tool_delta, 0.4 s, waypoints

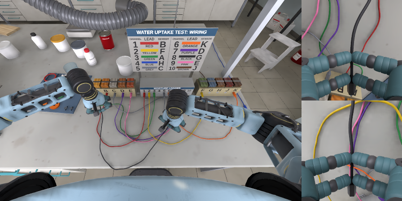R 100 558 233, 5 100 6, -77 0 64, 0, tips 19 -6 108, 19 7 108, -19 8 108, -19 -9 107. L -248 523 298, -4 100 8, -92 0 -39, 0, tips 19 6 110, 19 -7 109, -19 -9 108, -19 9 108. Base. Head 0 56. Camera 644, 0 83 55, 100 0 0

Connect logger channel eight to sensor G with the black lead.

R416488507495499439500t500504496i500493494m500494496r500506496 L562333493504500535500t500497498i500504497m500502498r500498498 B500500500 E501499
